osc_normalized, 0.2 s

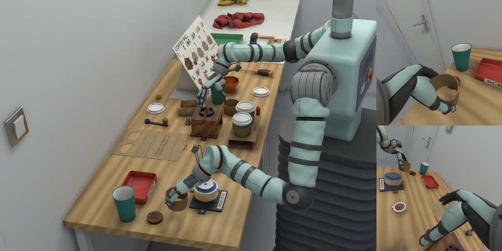R 462 -7 205, -23 21 -95, 67 74 0, 81, tips 13 -11 103, 18 89 104, 4 89 105. L 390 417 91, 48 -12 -87, -24 -97 0, 66, tips 13 -1 104, 18 -81 106, 3 -79 105. Base. Camera -322 1490 1182, 44 -72 -54, -87 -48 -6

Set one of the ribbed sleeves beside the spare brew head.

[0.000, 0.000, 0.000, 0.000, 0.000, 0.000, -1.00, 0.000, 0.000, 0.000, 0.000, 0.000, 0.000, 0.000, 0.000, 0.000, -0.058, 0.126, -0.098, 0.002, 0.000, 0.068, -0.63, 0.000, 0.009, -0.001, 0.000, -0.015, -0.002, 0.000, 0.000, 0.000, 0.000, 0.000, 0.000]
